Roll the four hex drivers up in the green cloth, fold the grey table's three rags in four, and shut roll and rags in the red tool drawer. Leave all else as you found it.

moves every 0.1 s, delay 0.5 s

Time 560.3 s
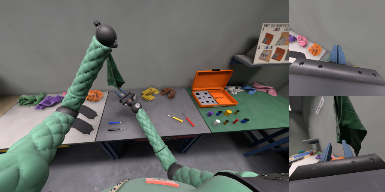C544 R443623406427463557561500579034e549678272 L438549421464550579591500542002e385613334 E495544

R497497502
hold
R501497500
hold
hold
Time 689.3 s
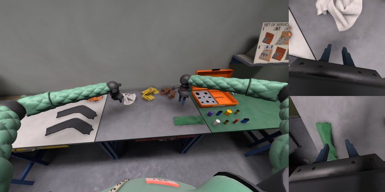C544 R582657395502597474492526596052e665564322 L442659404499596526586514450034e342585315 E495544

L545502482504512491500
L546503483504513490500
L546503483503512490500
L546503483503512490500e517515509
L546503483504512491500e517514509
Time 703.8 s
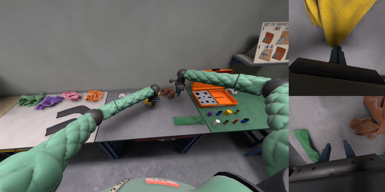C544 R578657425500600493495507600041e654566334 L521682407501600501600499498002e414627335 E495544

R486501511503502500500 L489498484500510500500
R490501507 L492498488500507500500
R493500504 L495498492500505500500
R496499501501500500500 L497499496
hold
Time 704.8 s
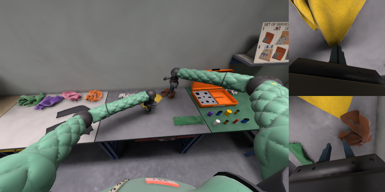C544 R568660436500600500500500600038e645569341 L513682393501600500594499465002e401627331 E495544

R495499498500497500500 L496499497500502500500
R491500497500494500500 L493499496500504500500e498496502
R487502496500491499500 L491499494500505500500
R483503495500488499500 L489498493500506500500
R481504495500487500500e485504511 L487499491500506500500
R481505495500487500500 L486499491500507500500
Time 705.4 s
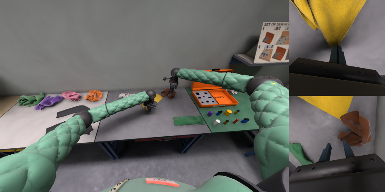C544 R567660436499600500499500600038e645569341 L512682392500600500593500464002e401627331 E495544

R480505495500486500497 L487499491500507500500
R481505494500486500500 L487499491500507500500
R481505494500487500500 L487499491500507500500
R480506494500487500500 L486499490500507500500
R480507494500487500500 L486499490500507500500
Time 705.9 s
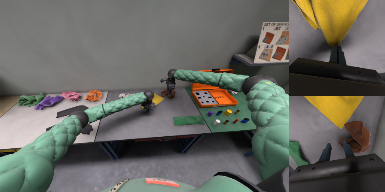C544 R559662435500600500479500598038e641569344 L507682389500600500589500455002e394625330 E495544

R481508494501487500500 L486499490500506500500
R480508493501487500500 L486499490499505500500
R480508493500488500500 L486499490499505500500
R480508493500488500500e482506510 L487499490500505500500
R480509493500487500500 L487499490500505500500
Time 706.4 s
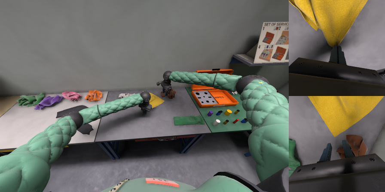C544 R550666432500600500456500590035e636572347 L500682385500600500583500444002e387624327 E495544

R480509494500487500500 L487499490500505500500
R483509494500489500500 L488499491500504500500
R485508494500491500500 L490499492500504500500e492496498
R489505495500493500500 L492499493e494496499
R493503496500496500500 L495499495500502500500
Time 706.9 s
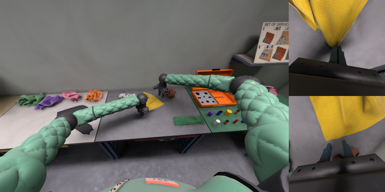C544 R540671430500600500437500578035e631574350 L494683380500600500578500437002e381623324 E495544

hold
R498499498
hold
R499498499
hold
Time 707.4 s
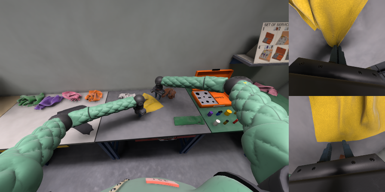C544 R534676428500600500426500568035e627577352 L490683377500600500574500433002e376621323 E495544

R501498497
R504498493500501500500
R508499487500503500500
R511500482500504500500
R511502480500505500500
R513504479500506500500
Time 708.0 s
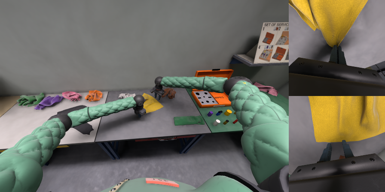C544 R534676427500600500426500568035e627577352 L490683377500600500574500432002e376621322 E495544

R512506480500507500500e509504493
R510508482500507500500e506503495
R508509485500506500500e503506496
R507510487500506500500
R505511491500505500500
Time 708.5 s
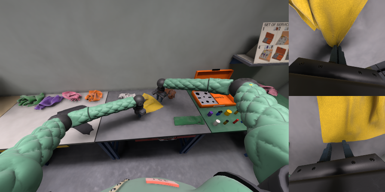C544 R539677419500600500432500573035e635577348 L490683377500600500574500432002e376621323 E495544

R503512493500504500500
R502514495
R501514496
R500512497
R500506499
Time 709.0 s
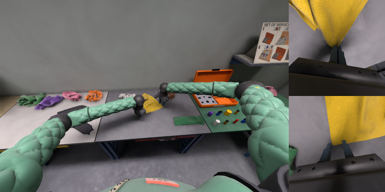C544 R544683412499600500440500580035e639579344 L489683377500600500574500432002e376621323 E495544

R500502499 L499498499
hold
hold
hold
R499500499500500499494
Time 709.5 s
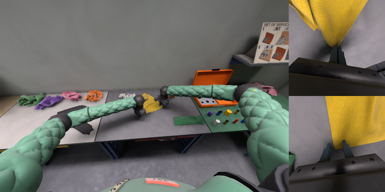C544 R545689411499600500441500581035e639582343 L489683377500600500574500432002e376621323 E495544

R499500499500500499488
R499500500
R499500500
hold
hold
hold
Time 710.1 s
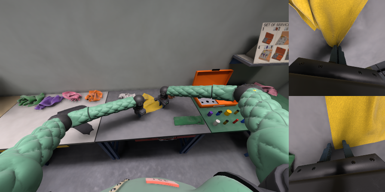C544 R545689412500600500441499581035e639582343 L489683377500600500574500432002e376621323 E495544

R499500498500500500492
R499500499
R499501499500500500494
R499501500
R499501500499500500496
